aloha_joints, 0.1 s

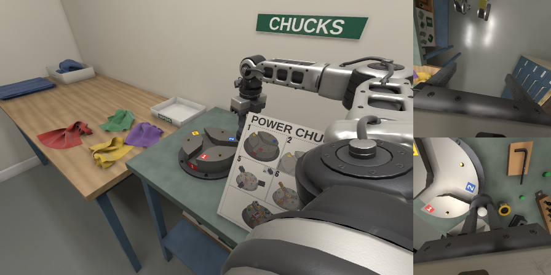R joints 70 94 -75 82 -88 86 10, 326 -599 996, 0 0 -100, -36 -93 0, 23. L joints 154 38 -118 95 138 -103 50, 357 188 1308, 0 0 -100, 0 100 0, 110. Torso joints 468. Base. Head -53 36. Camera 93 -70 1357, 49 -65 -58, -79 -61 0
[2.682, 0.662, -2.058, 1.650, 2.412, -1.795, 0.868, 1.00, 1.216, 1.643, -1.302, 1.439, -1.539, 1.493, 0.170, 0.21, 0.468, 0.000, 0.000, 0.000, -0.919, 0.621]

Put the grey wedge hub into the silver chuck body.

[2.683, 0.665, -2.059, 1.652, 2.412, -1.795, 0.868, 1.00, 1.237, 1.495, -1.247, 1.409, -1.594, 1.557, 0.305, 0.00, 0.468, 0.000, 0.000, 0.000, -0.918, 0.620]
